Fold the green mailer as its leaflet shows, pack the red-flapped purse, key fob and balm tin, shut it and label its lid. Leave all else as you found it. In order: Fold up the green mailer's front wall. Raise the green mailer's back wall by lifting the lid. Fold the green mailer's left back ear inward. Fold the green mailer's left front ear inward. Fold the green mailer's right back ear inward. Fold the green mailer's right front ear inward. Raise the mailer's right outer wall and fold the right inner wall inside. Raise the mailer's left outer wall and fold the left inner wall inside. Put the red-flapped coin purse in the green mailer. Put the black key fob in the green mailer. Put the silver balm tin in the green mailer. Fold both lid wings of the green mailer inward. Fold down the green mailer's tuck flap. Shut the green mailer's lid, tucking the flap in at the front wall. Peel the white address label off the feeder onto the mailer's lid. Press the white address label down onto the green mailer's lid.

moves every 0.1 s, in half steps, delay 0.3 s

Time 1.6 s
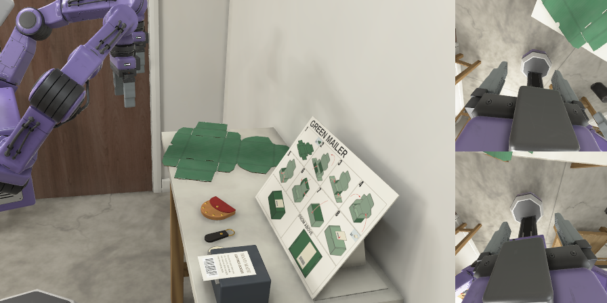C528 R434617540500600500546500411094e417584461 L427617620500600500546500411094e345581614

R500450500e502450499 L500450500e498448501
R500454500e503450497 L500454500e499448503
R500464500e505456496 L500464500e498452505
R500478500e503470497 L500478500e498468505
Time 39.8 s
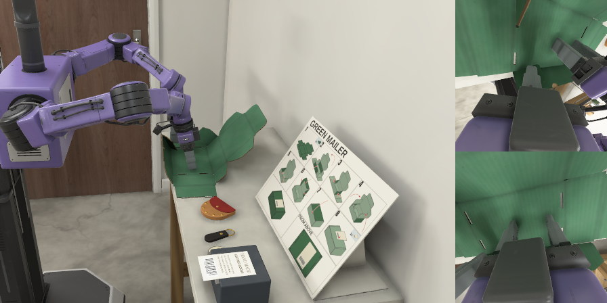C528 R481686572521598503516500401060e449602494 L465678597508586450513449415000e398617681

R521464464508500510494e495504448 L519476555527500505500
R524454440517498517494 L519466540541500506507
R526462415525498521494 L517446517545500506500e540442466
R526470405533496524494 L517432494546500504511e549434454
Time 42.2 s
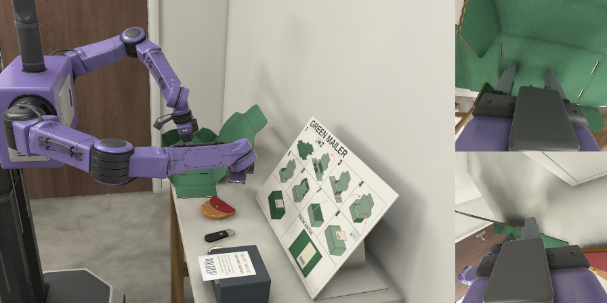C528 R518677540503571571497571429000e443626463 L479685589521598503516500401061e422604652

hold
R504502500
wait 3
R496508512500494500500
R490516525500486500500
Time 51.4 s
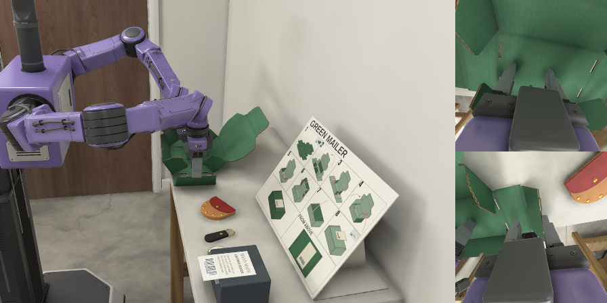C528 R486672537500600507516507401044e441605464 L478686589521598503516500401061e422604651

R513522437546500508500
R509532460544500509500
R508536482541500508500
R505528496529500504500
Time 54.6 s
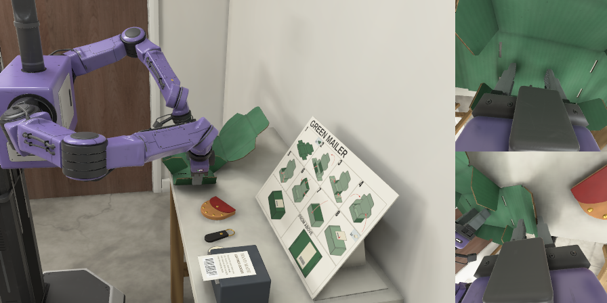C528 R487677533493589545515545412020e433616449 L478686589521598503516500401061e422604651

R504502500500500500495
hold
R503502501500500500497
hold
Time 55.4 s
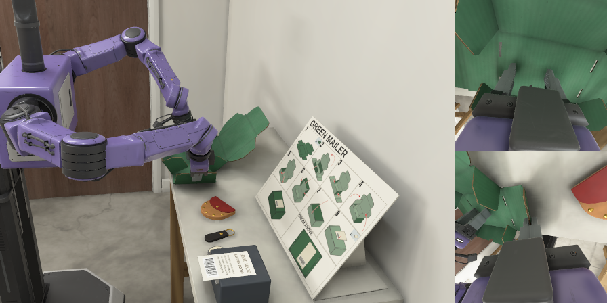C528 R487677533494589545515546412002e433616449 L478685588521598503516500401061e422604651

R504484505485500499500e509490512
R502472512478500498504e518478525
R501462519473500497500e522464535
R499456526471500496500
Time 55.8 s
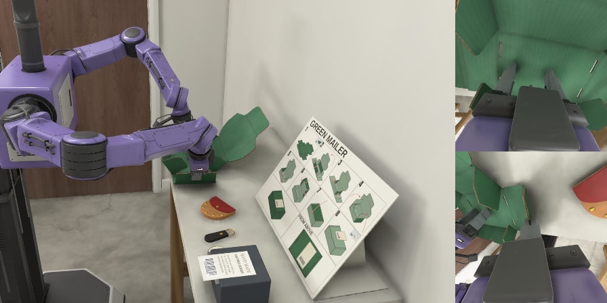C528 R487676534494590542515543411001e433615450 L478686588521598503516500401061e422604651

R499456532471500496500
R499458537471500496500
R498462541471500496500
R497466544473500497500
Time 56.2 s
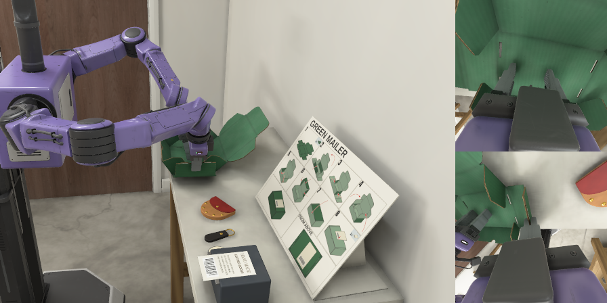C528 R486668538497596526515527405002e438608457 L478686588521598503516500401061e422604651

R496470546477500496500
R496476546484500497500e515474556
R497480542493500498528
R500486528
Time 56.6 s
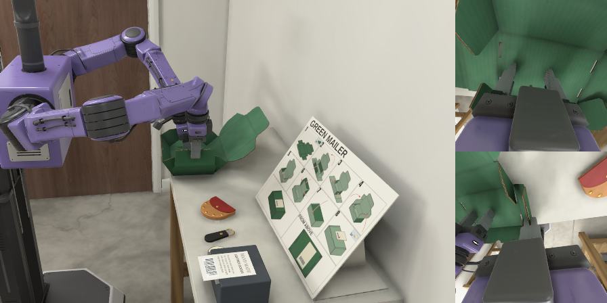C528 R485662545499599510516510402002e442599469 L478686588521598503516500401061e422604651

R503492507502500499521
R505492485504500500500
R510484464510500503503
R513482437517500504500
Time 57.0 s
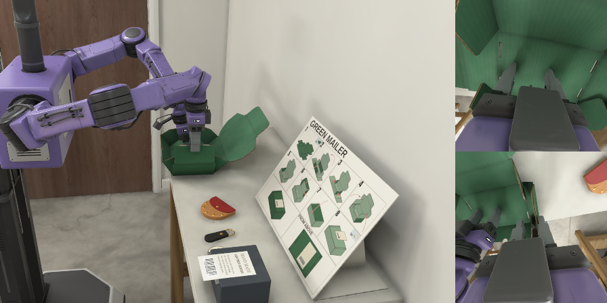C528 R484659551500600507516507402037e443597475 L478686588521598503516500401061e422604651

R514486413526500505494e461534403
R516504396534500506500e448556385
R518522389541500508500e439572384 L501520502
R515538394544500509495 L501504502
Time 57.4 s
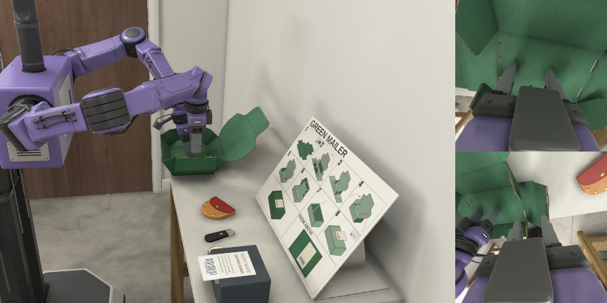C528 R485656541498599516516516403039e439599464 L478686588521598503516500401061e422604651

R513544410546500508500 L501484504501504502500
R509552439546500508494 L500464506501516502500e489490515
R503556467545500506500 L498446507499528503500e485490523
R498560490545500506495 L497444508500538504500e485498527
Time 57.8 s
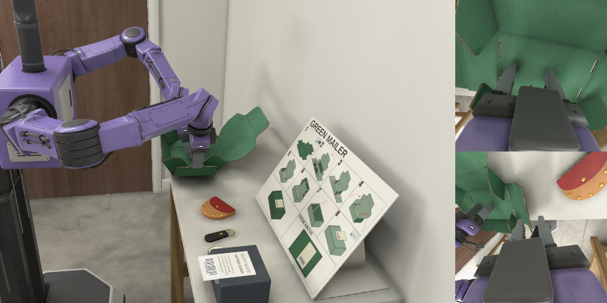C528 R488661523493591541515541410029e428612446 L478685589520598503515500401061e421604651

R499562503545500506500 L497448510500542504500
R499558520546500508496 L500454511500544504500
R497550533543500507495 L499456509500546504500
R495532543536502506500 L497456510500546506500
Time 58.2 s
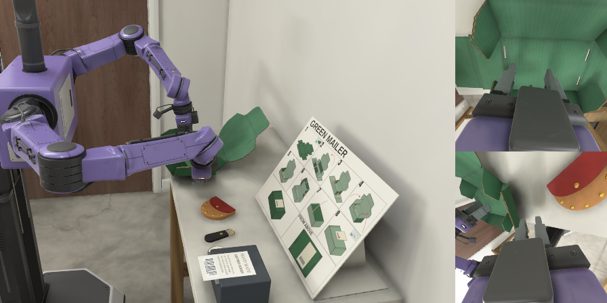C528 R488671519490576564513565425018e423621440 L478676590519598499496500400061e419603656

R492518541527502503500 L497456510500546506500
R494506530516500503500 L499460513500544504500e493508515
L501466515499544503504
R500500504 L503474518499544503500
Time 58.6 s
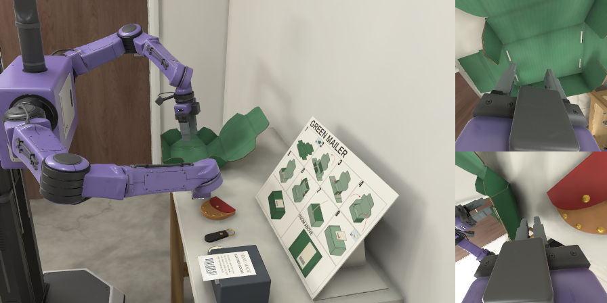C528 R488678525487559580509581442013e424626440 L478668591515599494468500405061e417602659

L505480519497544503506
L508488522495544504500
L511496524495544504505e499528513
L512500527494546502500
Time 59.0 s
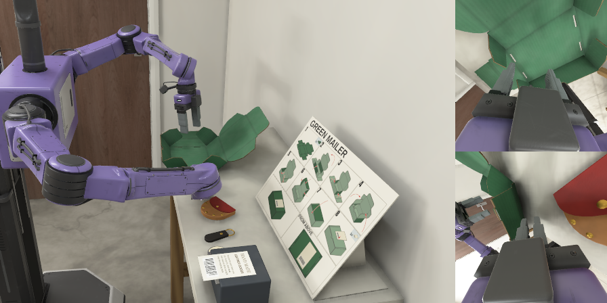C528 R487678527486556582509583445013e424626441 L478663594511599490444498417071e415604662

L512500527494546502506
L511500528494544502500
L511500528494544502505
L511500528494544502500
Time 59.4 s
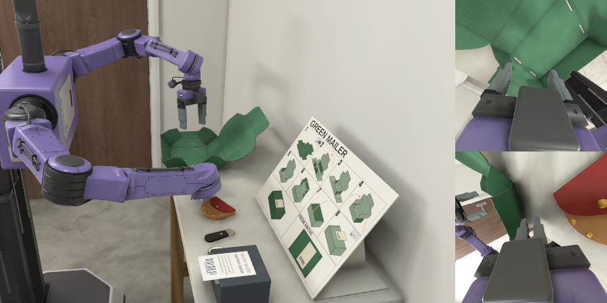C528 R487678527486556582509583445013e424627441 L480662599505599484423494436082e415608664

L511500528494544502505e503524503
L511500528494544502500
L510500526494540502500
L508500521494532502500
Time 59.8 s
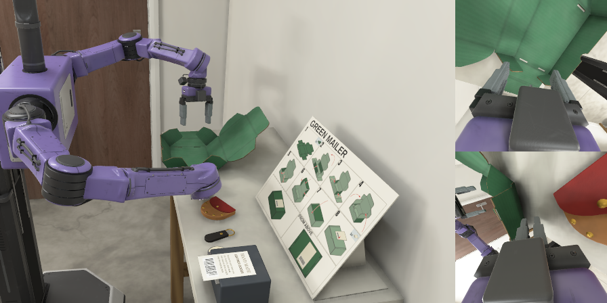C528 R487678527486556582509583445013e424626441 L482662604499598480409491459092e415612665

L505500513496524501500
L503500507498514501500
hold
hold
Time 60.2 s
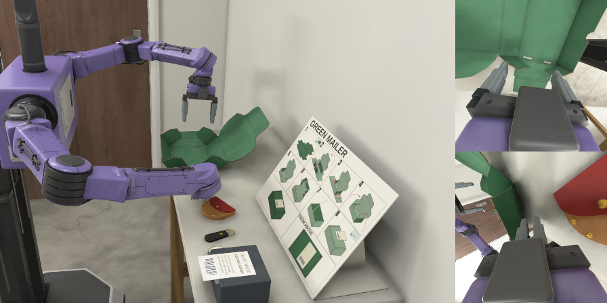C528 R487678527486556582509583445013e424626441 L484662608493597477403489480092e416614664

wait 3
R496498500
L497498499
hold
hold
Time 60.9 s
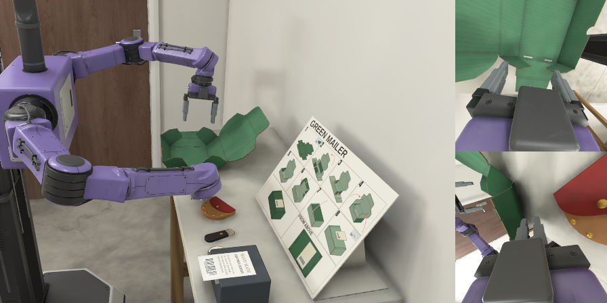C528 R487678527486556582509583445013e424626441 L484662608493597478402489483092e416614664

hold
L501512502500502500500
L499524503500504500500
L498532501
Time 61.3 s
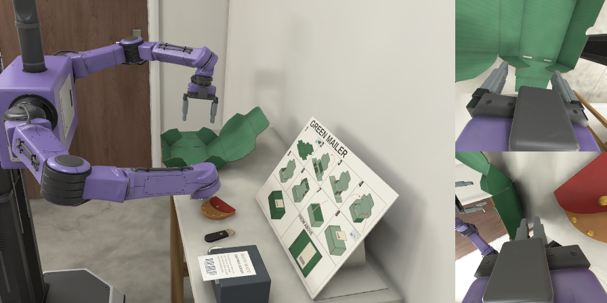C528 R487678527486556582509583445013e424626441 L484662608493597478402489482092e416614664

L498530501
L498524501500502500500
L498518501
L488512496500506496500e493516511
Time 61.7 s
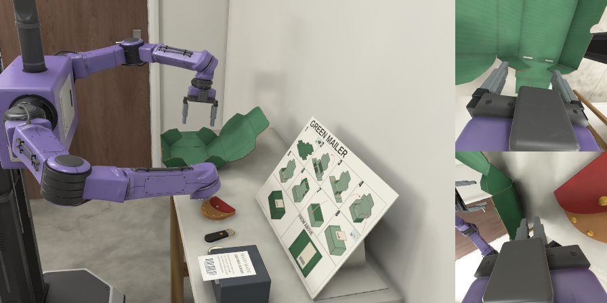C528 R487678527486556582509583445013e424626441 L483666608492597478402488484092e416616664

L475506490500510496500
L465502487500514496500
L463504486501516502500
L465506486500516506500
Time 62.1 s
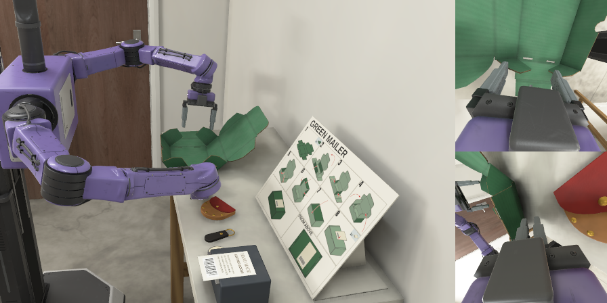C528 R487678527486556582509583445013e424626441 L482668608494597478401491487092e415618666

L465510487500516511500
L467516487498516507500
L470522488499516503500
L484520491500508500500
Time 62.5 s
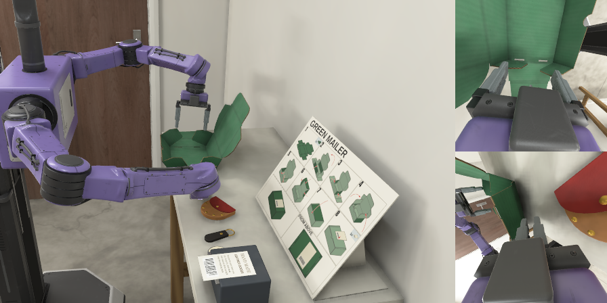C528 R486678527486556582509583445013e424626441 L476668605491597479401490496091e414618667

L497518493501500502494
L509514495501492502500
L512516493500488500494
L514518492500486494500
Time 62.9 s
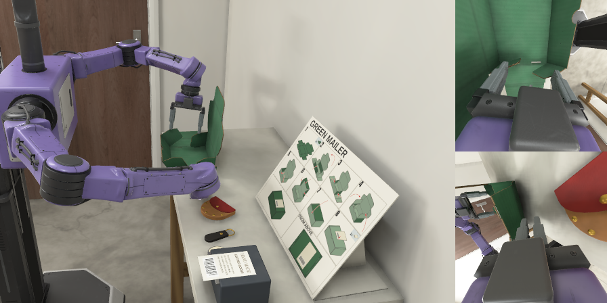C528 R486678527487556582509583445013e424626441 L472670604490597479400490502085e413618668

L512520493501484487494
L512522493501480480500e487512516
L510524492502478478494e484516519
L503526492502484482500
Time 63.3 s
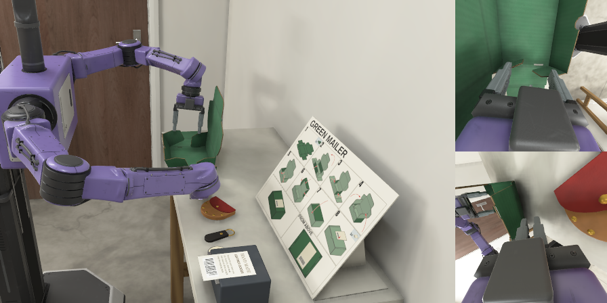C528 R486678527487556582509583445013e424626441 L475670602496598479400494494072e413618668

L499526496502492489494
hold
L498522501502498499496
hold
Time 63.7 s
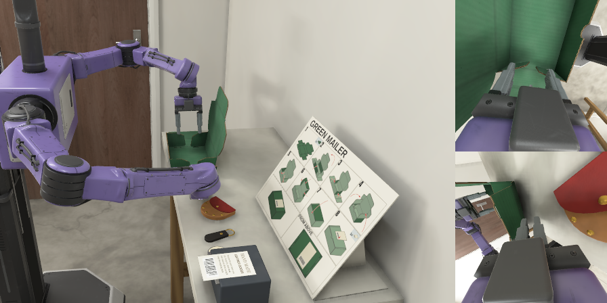C528 R486678527487556582509583445013e424626441 L476671601508598480401505484058e411620671

hold
hold
R499494520502500499505
R496486540504498500518
R494476562509498501500
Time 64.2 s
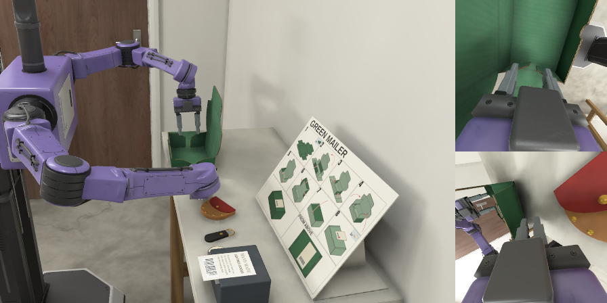C528 R486678527487556582509583445013e424626441 L476672601509598480402506484053e411620671

R493472571511498502521
R493470573507504497500
R498472569499512492509
R504478562490522485500e503486501
